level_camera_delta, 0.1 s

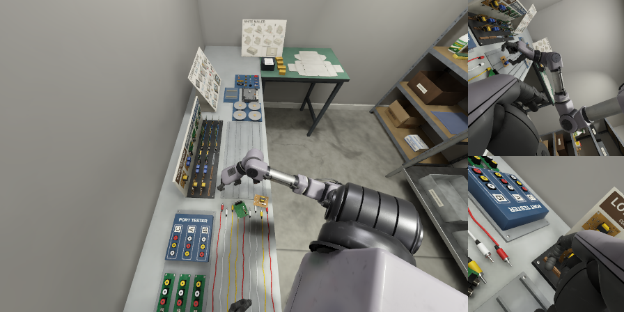R -25 748 297, -8 100 -3, -96 -9 -28, 32, tips 15 14 110, 24 78 111, 5 44 74, -11 40 66, -27 38 59. L 51 570 -166, 92 -22 32, 28 -19 -94, 96, tips 15 12 123, 26 -105 124, 5 -106 125, -16 -106 122, -40 -102 103. Base. Head -57 57. Camera 805, 0 84 54, 100 0 0

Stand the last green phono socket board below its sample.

R512502487506463517501t500500500i500500500m500500500r500500500l500500499 L500500500t500500500 B500500500
